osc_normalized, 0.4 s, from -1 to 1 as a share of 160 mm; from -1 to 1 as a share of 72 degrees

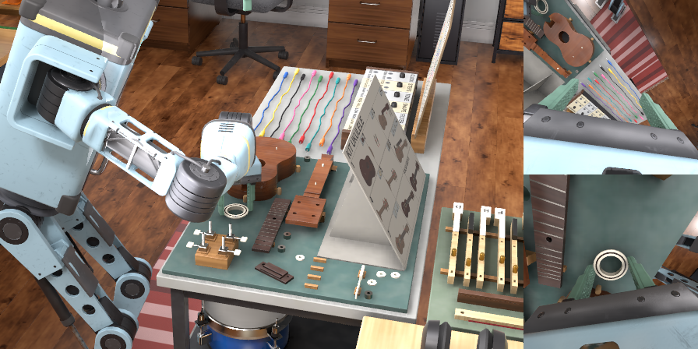R 382 -102 832, 0 1 -100, -95 -31 0, 59. L 366 282 1210, 0 0 -100, -42 91 0, 110. Base. Camera 494 -1782 1878, -3 87 -49, 100 4 1

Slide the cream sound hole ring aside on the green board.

[-0.039, 0.011, 0.055, -0.001, 0.001, 0.056, 0.12, 0.000, 0.000, 0.000, 0.000, 0.000, 0.000, -1.00, 0.000, 0.000, 0.000]
